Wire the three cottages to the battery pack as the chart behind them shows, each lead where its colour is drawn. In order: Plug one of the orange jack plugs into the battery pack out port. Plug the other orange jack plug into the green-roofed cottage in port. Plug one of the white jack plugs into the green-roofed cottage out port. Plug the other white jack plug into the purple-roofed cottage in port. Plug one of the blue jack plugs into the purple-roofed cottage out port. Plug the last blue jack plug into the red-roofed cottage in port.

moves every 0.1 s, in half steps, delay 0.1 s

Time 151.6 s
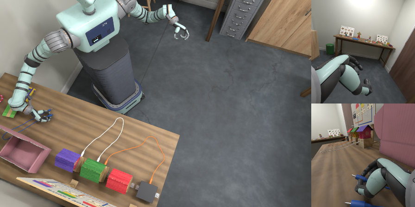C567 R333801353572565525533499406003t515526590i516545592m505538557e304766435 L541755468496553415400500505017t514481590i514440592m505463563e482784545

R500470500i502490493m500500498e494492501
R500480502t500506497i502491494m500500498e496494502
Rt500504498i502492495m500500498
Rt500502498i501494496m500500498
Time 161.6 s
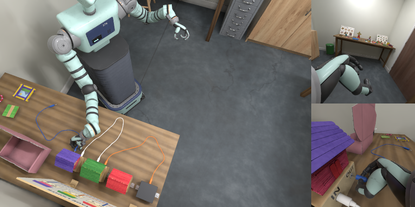C567 R382797300481573434408510537002t515527590i516545593m505538553e396780391 L541755467496553415400500505017t514481590i514440592m505463563e482784545

R502492502t503517490i505481485
R500494498t502513493i504484489m500500499
R497496496t501508495i503488491
R495498493
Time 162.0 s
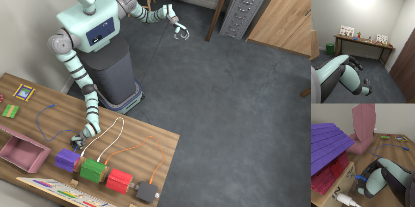C567 R383797300481573434408510537002t516527591i516545593m505538552e396780391 L541755468496553415400500505017t514481590i514440592m505463563e482784545

R495498493
R495496495
R495498495t502511494i503486490m500500501
Rt502514493i504484488
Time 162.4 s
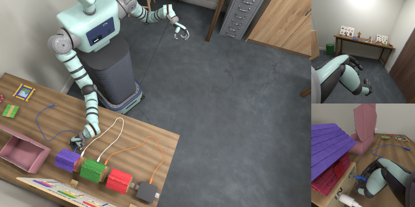C567 R383796299482573434408510537003t515526590i516545592m505538552e396779390 L541755468496553415400500505017t514481590i514440592m505463563e482784545

R496498498t502516491i504482486
Rt503518490i505481484
R496498498t503520488i505479482
Rt503521487i505478481
Ri506478481
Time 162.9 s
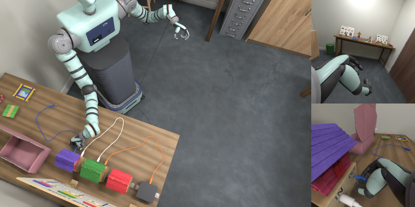C567 R383796299482573434408510537003t515526590i516545592m505538553e396779390 L541755468496553415400500505017t514481590i514440592m505463563e482784545

Rt503520488i505480483
R495498493t503518489i505481484
R493498489t503516491i505482486
R493498489t502515491i504483486
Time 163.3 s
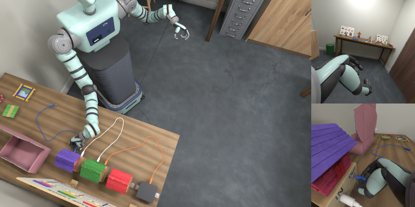C567 R382796299481572434408510537002t515527590i516545593m505538553e396779389 L541755468496553415400500505017t514481590i514440592m505463563e482784545

R493498491t502514492i504483487
hold
Rt503510495i503487491
Rt501504499i501495498
Rt500499500i500501500
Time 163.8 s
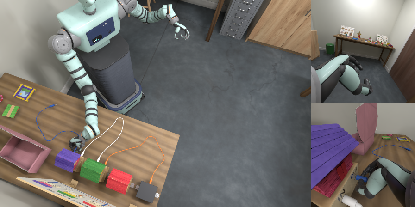C567 R382796298481573434407510537003t514527590i516545593m505538553e395778388 L541755468496553415400500505017t514481590i514440592m505463563e482784545

R495500493t500499500
Rt501498500i500502500
Rt501497500i500502500
Rt500494500i499507499m500499501
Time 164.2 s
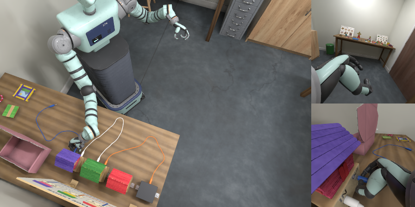C567 R382797297481573434408510537005t514525590i515547593m505538553e395778388 L541755468496553415400500505017t514481590i514440592m505463563e482784545

Ri499508499m500499505
Rt500499500i499506499m500498506
Rt500503500m500499506
Rt500504500m500500505
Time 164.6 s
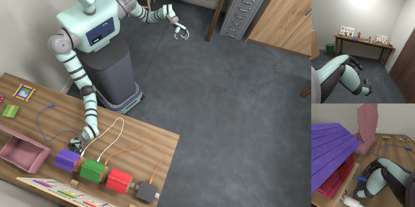C567 R381797297481573434408510537013t514520590i515554592m505537557e395778388 L541755468496553415400500505017t514481590i514440592m505463563e482784545

R501498506t500503500i500499500m500500504
R503502512498498500500
R504502517m500500503
R506502519498498500500
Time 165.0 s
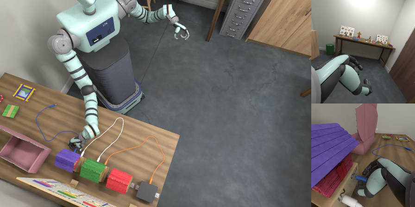C567 R382797298482572433407510536009t514524590i514554592m505536561e395779389 L541755468496553415400500505017t514481590i514440592m505463563e482784545

R506504517t500501500
R504502515
R501500510500500502500
hold
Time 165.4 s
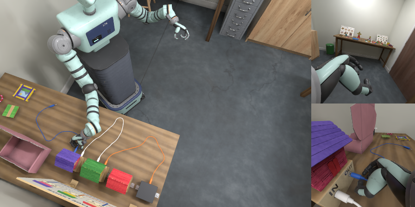C567 R384798302483572432407511535008t514524590i515554592m505536564e396781393 L541755468496553415400500505017t514481590i514440592m505463563e482784545

Rm500501499
Rt500502500i500497500m500500499
Rt501504500i501495500
Ri501495500
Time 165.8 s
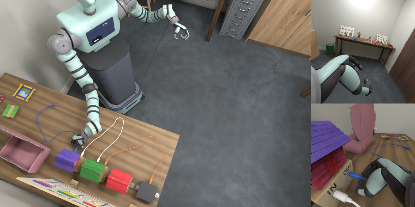C567 R384798302482571432407510535008t514525590i515554592m505537563e396781393 L541755468496553415400500505017t514481590i514440592m505463563e482784545

Rt500503500i501495500
Rt500498500i501495500
Rt500497500i500495500
Ri500495499
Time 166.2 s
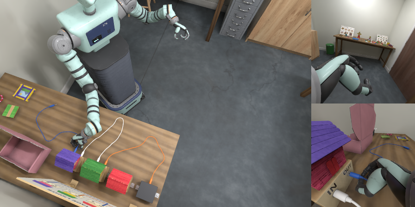C567 R384798302482571432407510535002t515527591i516547592m505537563e396781393 L541755468496553415400500505017t514481590i514440592m505463563e482784545

Ri500495499
Ri501495499
Ri501496499
Rt500505498i500497498m500500499
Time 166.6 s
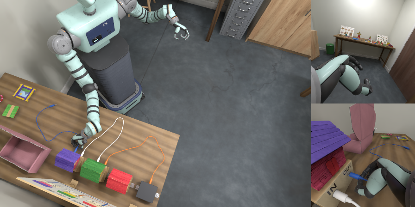C567 R384798302482571432407510535002t515524591i516542592m505536563e396781393 L541755468496553415400500505017t514481590i514440592m505463563e482784545

Rt501509497i501494496m500500497
Rt501510496i502493495
R498496498t501510496i502492494m500500497
R497496494m500500497
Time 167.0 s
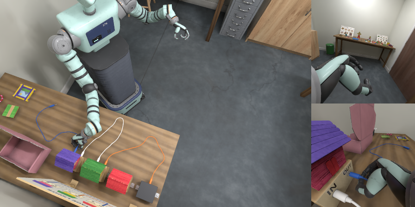C567 R384798302482571432407510535000t515528590i516540591m505537560e396781393 L541755468496553415400500505017t514481590i514440592m505463563e482784545

R495496493t501506498i501494496
R495496491t501507498i501493496m500500497
R495496489t502508497i502492495e489498489
R494496487t502510496i502491494m500500498e490496487
